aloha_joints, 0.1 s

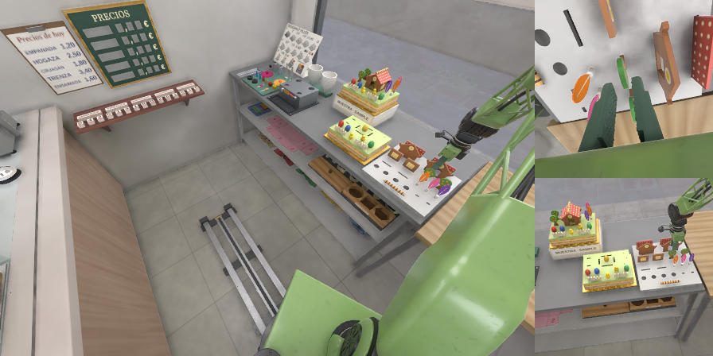R joints 11 46 97 0 37 -74, 884 -162 86, 0 0 -100, 89 -46 0, 21. Torso joints 664. Camera 6 230 760, 54 29 -79, 47 -88 0
[0.194, 0.807, 1.699, -0.003, 0.638, -1.288, 0.20, 0.664]

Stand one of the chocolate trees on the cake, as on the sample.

[0.194, 0.826, 1.705, -0.003, 0.613, -1.287, 0.20, 0.664]
